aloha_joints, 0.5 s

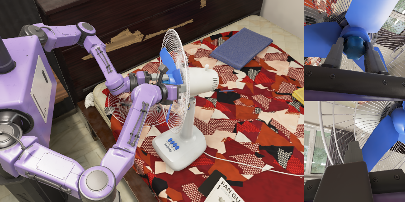R joints 79 36 96 104 22 50 16, 626 9 567, 74 50 -45, -66 65 -37, 0. L joints 52 49 95 119 -51 87 168, 574 151 473, 99 5 -16, 16 13 98, 43. Torso joints 836. Base. Camera 453 -767 1361, 4 68 -73, 99 -13 -6
[0.906, 0.851, 1.666, 2.072, -0.894, 1.513, 2.928, 0.46, 1.379, 0.632, 1.676, 1.823, 0.380, 0.874, 0.283, 0.00, 0.836, 0.000, 0.000, 0.000]

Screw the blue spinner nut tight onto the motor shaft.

[1.081, 0.852, 1.477, 2.072, -0.887, 1.571, 1.995, 0.43, 1.381, 0.633, 1.676, 1.825, 0.381, 0.877, 0.282, 0.01, 0.835, 0.000, 0.000, 0.000]
